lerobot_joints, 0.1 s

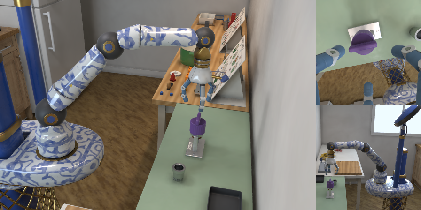R joints -24 38 -20 54 12 89 146, 601 133 232, 1 -1 -100, -75 -66 0, 84, tips 0 -50 147, 43 25 147, -44 25 147. Torso joints 498. Camera 580 -925 808, -11 86 -49, 99 14 2
{"j1.pos": -24.0, "j2.pos": 38.0, "j3.pos": -20.1, "j4.pos": 54.4, "j5.pos": 11.6, "j6.pos": 88.9, "j7.pos": 146.3, "grip.pos": 59, "thumb_x.pos": 0.0, "thumb_y.pos": -49.9, "thumb_z.pos": 146.7, "index_x.pos": 42.9, "index_y.pos": 24.6, "index_z.pos": 146.8, "middle_x.pos": -43.5, "middle_y.pos": 25.1, "middle_z.pos": 146.5, "t1.pos": 498.1}

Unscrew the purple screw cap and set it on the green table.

{"j1.pos": -24.1, "j2.pos": 38.6, "j3.pos": -20.0, "j4.pos": 54.8, "j5.pos": 11.7, "j6.pos": 87.9, "j7.pos": 146.4, "grip.pos": 59, "thumb_x.pos": 0.0, "thumb_y.pos": -50.1, "thumb_z.pos": 146.7, "index_x.pos": 43.9, "index_y.pos": 25.1, "index_z.pos": 146.6, "middle_x.pos": -44.0, "middle_y.pos": 25.0, "middle_z.pos": 146.6, "t1.pos": 498.1}
